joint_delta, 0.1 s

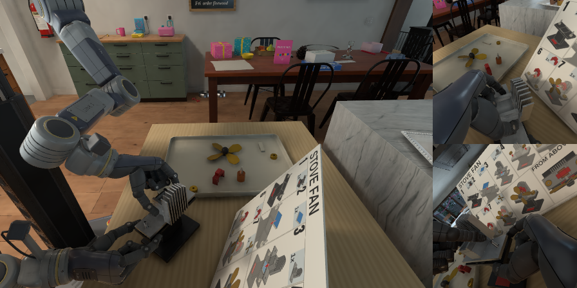R joints 54 15 -65 63 116 -39 -27, 539 -62 84, 15 97 -18, 99 -15 -1, 29, tips 14 18 124, 14 78 125, 6 45 63, -10 43 56, -22 41 51. L joints -17 44 -50 63 -14 -105 144, 552 -3 128, 52 -8 -85, -15 -99 0, 33, tips 15 -14 124, 15 -81 125, 6 -43 67, -10 -41 59, -22 -40 53. Torso joints 663. Base. Camera 801 -249 497, -37 74 -56, 90 45 -1

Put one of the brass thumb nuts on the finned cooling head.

R501500500499500499499485t501534490i505465490m500500500r500500500l501499500 L500501500500500500500499t500501500i500502500m500500506r500501503l501501503 B500500500
